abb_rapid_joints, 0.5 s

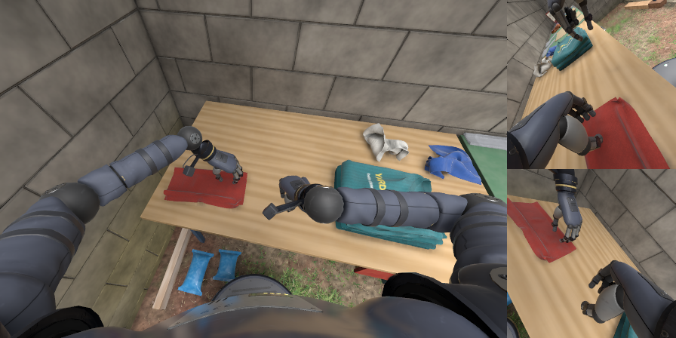R joints 41 49 -77 140 15 -87 75, 372 -126 952, 0 0 -100, 99 14 0, 16, tips 15 25 124, 15 69 125, 7 43 74, -10 40 66, -22 39 59. L joints 55 26 -73 74 91 -63 -64, 517 58 870, 1 4 -100, 17 98 4, 36, tips 15 -21 124, 21 -72 126, 4 -73 125, -13 -73 122, -27 -75 110. Torso joints 795. Base. Head -5 55. Camera 122 -6 1496, 57 -5 -82, -9 -100 0
T_ROB_R: MoveAbsJ [41.1,49.3,-76.9,139.7,14.7,-86.9,75.3], vmax, fine, tool0;
T_ROB_R: g_MoveTo 16.0;
T_ROB_R: Set_thumb [14.9,25.0,124.1];
T_ROB_R: Set_index [15.1,68.5,125.1];
T_ROB_R: Set_middle [6.7,43.5,73.9];
T_ROB_R: Set_ring [-10.1,39.9,66.0];
T_ROB_R: Set_little [-21.7,39.3,59.5];
T_ROB_L: MoveAbsJ [54.8,26.5,-73.1,74.5,90.8,-63.4,-63.8], vmax, fine, tool0;
T_ROB_L: g_MoveTo 36.2;
T_ROB_L: Set_thumb [14.8,-21.3,124.3];
T_ROB_L: Set_index [20.8,-72.2,125.7];
T_ROB_L: Set_middle [3.6,-72.7,125.3];
T_ROB_L: Set_ring [-12.5,-73.2,122.0];
T_ROB_L: Set_little [-27.5,-75.3,109.5];
Set_torso [795.3];
Set_base [0.0,0.0,0.0];
Set_head [-5.0,55.0];

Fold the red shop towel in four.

T_ROB_R: MoveAbsJ [41.0,49.3,-77.0,139.6,14.6,-86.8,75.3], vmax, fine, tool0;
T_ROB_R: g_MoveTo 16.1;
T_ROB_R: Set_thumb [15.1,24.9,123.9];
T_ROB_R: Set_index [14.9,68.1,125.0];
T_ROB_R: Set_middle [6.5,43.1,73.9];
T_ROB_R: Set_ring [-10.3,40.0,65.1];
T_ROB_R: Set_little [-21.7,39.3,59.7];
T_ROB_L: MoveAbsJ [54.0,18.8,-75.5,67.0,89.3,-60.2,-64.7], vmax, fine, tool0;
T_ROB_L: g_MoveTo 36.3;
T_ROB_L: Set_thumb [15.1,-21.8,124.5];
T_ROB_L: Set_index [20.7,-72.4,125.7];
T_ROB_L: Set_middle [3.7,-72.8,125.3];
T_ROB_L: Set_ring [-12.6,-73.2,122.1];
T_ROB_L: Set_little [-27.3,-75.5,109.4];
Set_torso [796.3];
Set_head [-4.9,55.0];
